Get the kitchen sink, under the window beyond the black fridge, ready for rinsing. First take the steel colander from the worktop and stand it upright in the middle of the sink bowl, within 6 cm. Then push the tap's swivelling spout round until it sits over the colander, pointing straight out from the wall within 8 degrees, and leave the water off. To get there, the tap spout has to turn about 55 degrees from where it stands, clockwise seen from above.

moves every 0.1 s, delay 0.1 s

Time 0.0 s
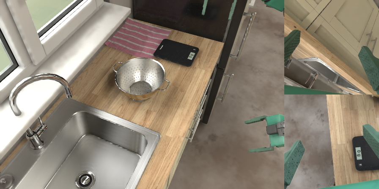C550 R583669501481581445405499532104e674666516 L609732387442577527500533406104e724707417

hold
B504500501
B513500504
B526500508
B539501512
B550501516
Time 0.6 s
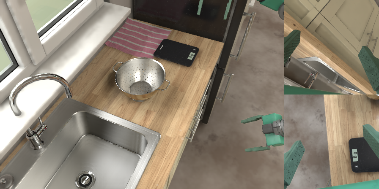C550 R576669501482581444405499531104e669666518 L603732388441577526501533406104e720707420

B558501518
B562501519
B564501520
B563501520
B560501519
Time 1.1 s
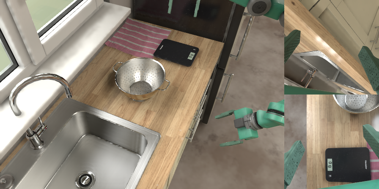C550 R543669505485581443403499524104e636666527 L578732394440577522508533406104e693707432

B552501517
B544501514
B532501510
B520500506
hold
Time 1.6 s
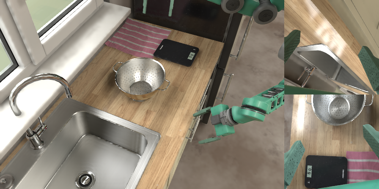C550 R517669505488581442402499519104e607666533 L558732396439577519513533406104e670707442

hold
hold
hold
hold
hold
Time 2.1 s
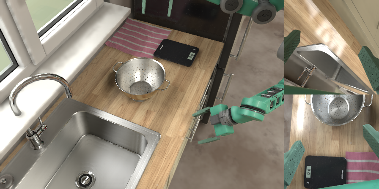C550 R517669505489581442402499519104e605666533 L558732396439577518513533406104e668707442

hold
L499498503501498499460
L497495507502495499500
L495491514503491498500
L493487521505488497500
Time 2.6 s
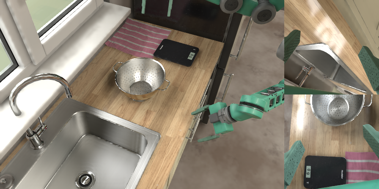C550 R517669505489581442402499518104e605666533 L557731398439577517518534408104e670706441

L490484526506485496500
L489482528507483495500
L488482529507482495500
L488482530507482495500
L488483531507482495500
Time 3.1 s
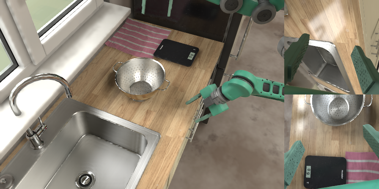C550 R517669505489581442402499518104e605666533 L552723412442581508545541421068e677706423

L488483532508482495500
L488485532508482495500
L488486531508482495500
L487487532508482495500
L487487532508482495500
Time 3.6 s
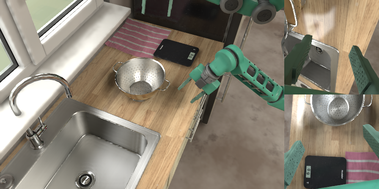C550 R517669505489581442402499519104e605666533 L546715428447585501571544445064e660710408

L487488533507482495500
L487488533507482495500
L486490534507482495500
L486491533508482495500
L485493534508481495500
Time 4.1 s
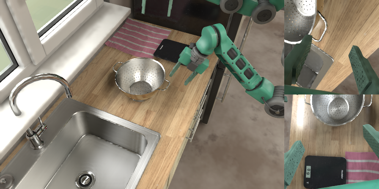C550 R517669505488581442402499519104e605666533 L539709445456590496587542476064e638707411

L485495533508482495500
L486498531507483496500
L487500527506485496500
L490502520504490497500
L493501512503494498500
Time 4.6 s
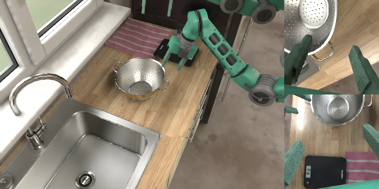C550 R517669505488581442402499519104e605666533 L532707460465593495593536508064e623699420

L497501505502497500500
L500500502
L501501501500500500500
L500500500
hold
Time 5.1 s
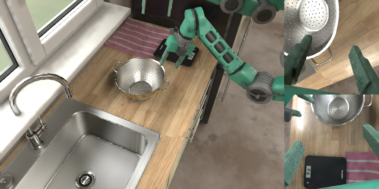C550 R517669505489581442402499518104e605666533 L531708462466594495593535512064e620698422

hold
L499504501500500500470
L496510501
L493519501
L490527500
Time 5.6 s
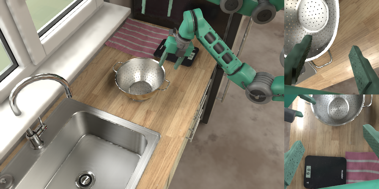C550 R517669505489581442402499518104e605666533 L529710463466594495593535512063e620698422

L489530500
L489530499
L490527499
L492523499500500500464
L494517499
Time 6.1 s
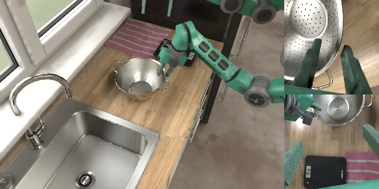C550 R517669505489581442402499519104e605666533 L524725462466594495593535512033e620703421

L495511499
L497506500
hold
hold
hold
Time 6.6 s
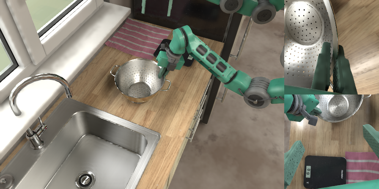C550 R517669505489581442402499519104e605666533 L522729462466594495593535512007e620704421

hold
L501500500
L501494500
L500487500
L499474500
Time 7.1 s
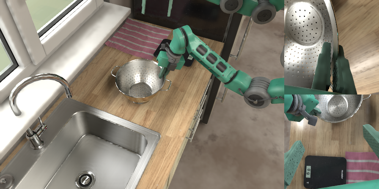C550 R517669505489581442402499518104e605666533 L523728462467594495594533512006e620704421

L498466500e493493505
L499468500500500502500e493495505
L499478500
L499489500
hold
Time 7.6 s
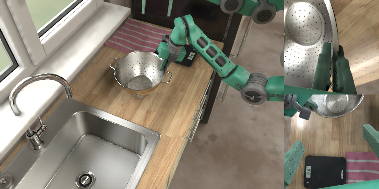C550 R517669505489581442402499518104e605666533 L523716462467594496593534512006e616701423

hold
L495498496
L489498489500498502500
L479498479500496502500
L471499470499495502500
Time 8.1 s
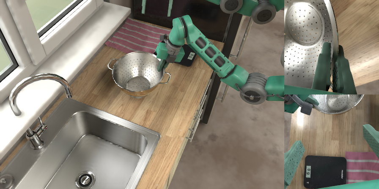C550 R517669505489581442402499519104e605666533 L520715459466594495593534514006e615701423

L464499461499494502500
L462498456499493502500
L461498453499493501500
L462498453499493501500
L463498452500493502500
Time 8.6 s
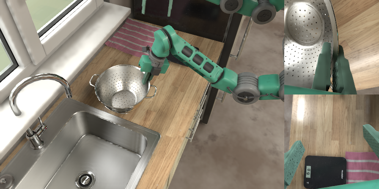C550 R517669505488581442402499519104e605666533 L502715438467594491591534524006e605699422

L465498451500493502500
L466499450499493502500
L467500450499493502500
L467502449499493502500
L468505450499493501500
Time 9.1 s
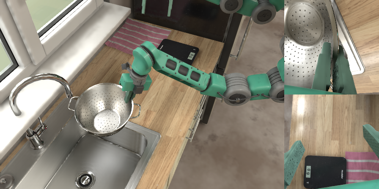C550 R517669505488581442402499519104e605666533 L484716413468594488587534535006e593694417

L468510451499492501500
L468516453499492502500
L471524456499493502500
L474533459499493501500
L479541467499493501500
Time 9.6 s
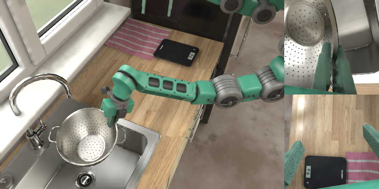C550 R517669505488581442402499519104e605666533 L469725389470594484582534546006e580689409

L484548475499493502500
L491555485499493502500
L496557493499494501500
L498557498499496501500
L499553500
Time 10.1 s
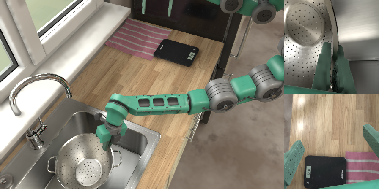C550 R517669505489581442402499519104e605666533 L464752379472594480576534555006e575690405

L500546501
L500535501
L498522501
L498513501
L499506501
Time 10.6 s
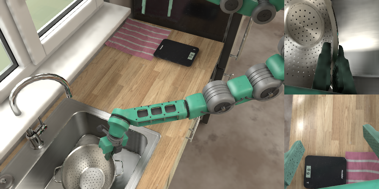C550 R517669505489581442402499519104e605666533 L464770379472594480576535555006e573693405

hold
L500501500
hold
hold
L500502500500500500528
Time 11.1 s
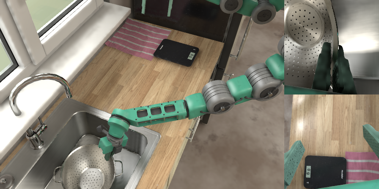C550 R517669505489581442402499518104e605666533 L463771379472594479576535555006e573693405

hold
hold
L501501500501500500500
hold
hold
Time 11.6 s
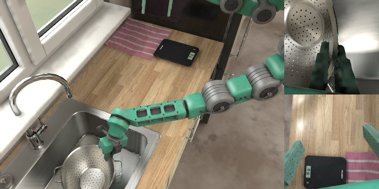C550 R517669505489581442402499518104e605666533 L463772379472594479576535555015e573692405

L499500500
hold
hold
hold
L501497501
L503492502
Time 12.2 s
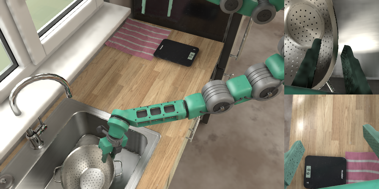C550 R517669505489581442402499518104e605666533 L463772379472594480576535555034e573692405

L505484503
L508476505
L508467507
L508462509500500501500
L503459512501501502500e510503504
